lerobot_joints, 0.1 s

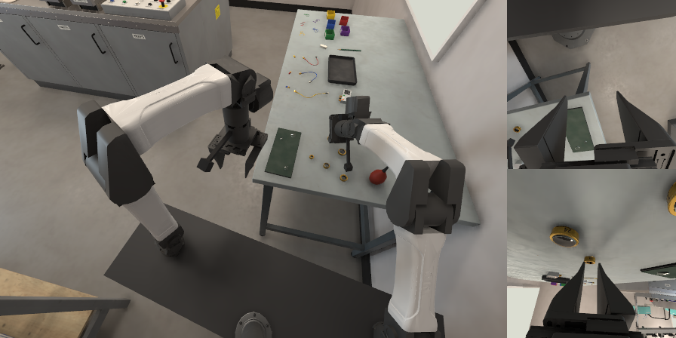R joints 22 51 63 22 90 -2, 627 -70 876, 65 26 -72, -40 91 -3, 20. L joints 23 5 89 87 88 21, 278 186 1020, -4 -2 -100, 3 100 -2, 75. Camera 19 25 1493, 50 20 -84, 36 -93 0
{"right_j1.pos": 22.3, "right_j2.pos": 50.9, "right_j3.pos": 63.2, "right_j4.pos": 21.7, "right_j5.pos": 90.1, "right_j6.pos": -2.3, "right_grip.pos": 26, "left_j1.pos": 22.5, "left_j2.pos": 5.1, "left_j3.pos": 89.5, "left_j4.pos": 86.9, "left_j5.pos": 88.2, "left_j6.pos": 21.0, "left_grip.pos": 100}

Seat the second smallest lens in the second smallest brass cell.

{"right_j1.pos": 24.3, "right_j2.pos": 47.7, "right_j3.pos": 66.1, "right_j4.pos": 22.8, "right_j5.pos": 90.1, "right_j6.pos": -2.4, "right_grip.pos": 33, "left_j1.pos": 22.5, "left_j2.pos": 5.1, "left_j3.pos": 89.5, "left_j4.pos": 86.9, "left_j5.pos": 88.2, "left_j6.pos": 21.0, "left_grip.pos": 100}
